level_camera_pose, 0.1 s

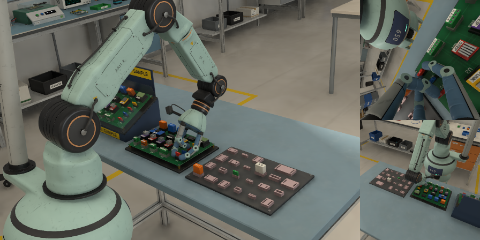R -74 701 1243, -52 70 -48, 50 71 50, 25, tips 0 29 103, 15 5 147, -17 6 147. Base. Camera 740, -4 43 90, 100 9 0
R482675561448570452550571550025t500500500i500500500m500500500 B500500500

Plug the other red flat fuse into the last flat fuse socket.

R481675561448570452550571550010i495502499m504502499
